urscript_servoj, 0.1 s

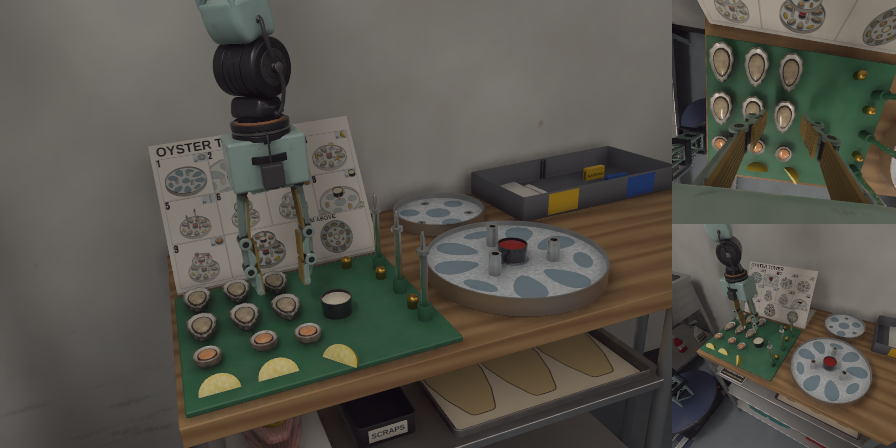R joints -35 43 126 0 11 -55, 528 352 85, 0 0 -100, 100 0 0, 66. Torso joints 222. Base. Camera 400 -472 505, 25 89 -38, 95 -31 -9
servoj([-0.6149, 0.7488, 2.1967, 0.0001, 0.2006, -0.9600])
rq_move(159)
set_torso([0.222])
set_base([0.000, 0.000, 0.0000])

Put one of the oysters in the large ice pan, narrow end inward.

servoj([-0.6147, 0.7526, 2.1968, 0.0019, 0.1961, -0.9617])
